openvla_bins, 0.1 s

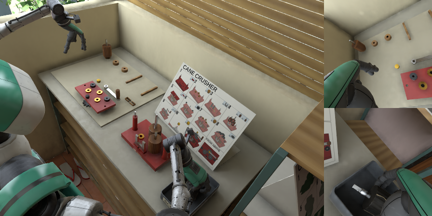R 123 292 887, -9 73 68, 87 39 -31, 63, tips 15 7 125, 24 85 126, 6 85 125, -10 42 57, -22 41 52. L -425 -287 1122, -22 85 48, -43 35 -83, 96, tips 15 12 123, 24 -105 124, 7 -106 125, -10 -40 66, -21 -39 59. Base. Camera 846, 9 -72 -68

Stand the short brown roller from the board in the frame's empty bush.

128 128 128 128 128 128 182 128 128 128 128 128 128 128 128 128 128 128 128 128 128 128 128 128 128 128 128 128 254 128 128 128 128 128 128 128 128 128 128 128 128 128 128 128 128 128 128
